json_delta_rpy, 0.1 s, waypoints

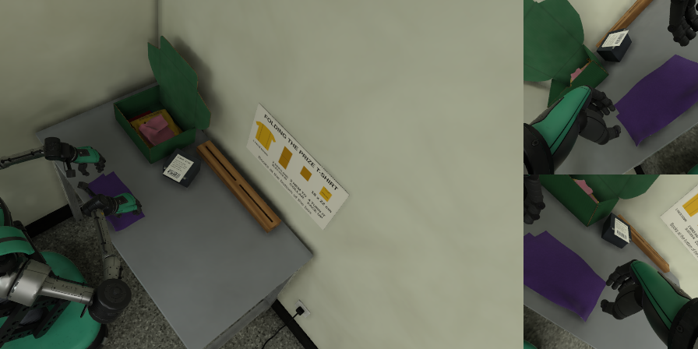R 435 -99 94, 0 0 -100, 99 10 0, 29, tips 15 25 124, 21 69 125, 4 69 125, -12 70 122, -28 72 109. L 430 115 94, 0 1 -100, -99 13 0, 29, tips 15 -25 124, 21 -69 125, 4 -69 125, -12 -69 122, -27 -72 109. Base. Camera 131 -797 1534, 48 30 -82, 74 -65 19

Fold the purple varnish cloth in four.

{"right": {"position": {"x": -5.5, "y": -3.2, "z": 0.2}, "rotation": {"roll": 0.0, "pitch": 0.0, "yaw": 3.8}, "grip": 0.34, "thumb": {"thumb_x": 0.0, "thumb_y": -2.0, "thumb_z": 0.0}, "index": {"index_x": 0.0, "index_y": 0.8, "index_z": 0.0}, "middle": {"middle_x": 0.0, "middle_y": 0.8, "middle_z": 0.0}, "ring": {"ring_x": 0.0, "ring_y": -0.1, "ring_z": 0.0}, "little": {"little_x": 0.0, "little_y": 0.8, "little_z": 0.0}}, "left": {"position": {"x": 49.3, "y": -3.8, "z": -19.7}, "grip": 0.26, "thumb": {"thumb_x": 1.1, "thumb_y": -5.5, "thumb_z": -1.0}, "index": {"index_x": 0.0, "index_y": 2.1, "index_z": 0.0}, "middle": {"middle_x": 0.1, "middle_y": 0.2, "middle_z": 0.3}, "ring": {"ring_x": 0.0, "ring_y": 0.3, "ring_z": 0.0}, "little": {"little_x": -0.2, "little_y": 0.5, "little_z": 0.0}}, "base": {"forward": -0.3, "left": 0.0, "turn_left": 0.0}}
